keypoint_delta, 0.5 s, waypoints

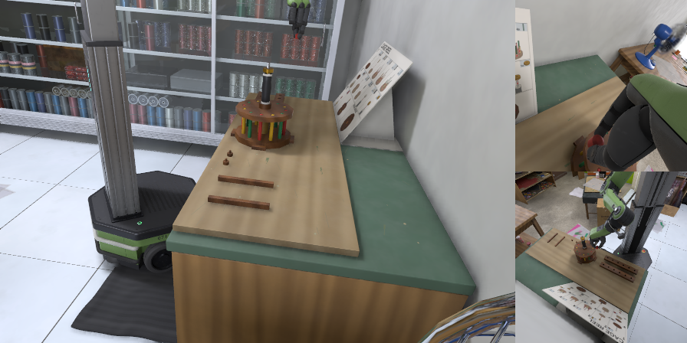R 132 130 1129, 4 100 -5, 28 -6 -96, 5, tips 15 32 124, 16 58 126, 7 45 63, -10 43 56. Base. Camera 1169, 3 48 88, 100 -7 0

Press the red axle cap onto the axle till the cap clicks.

R500500499501500497499500507t501509498i501492497m500500500r500499501 B500500373
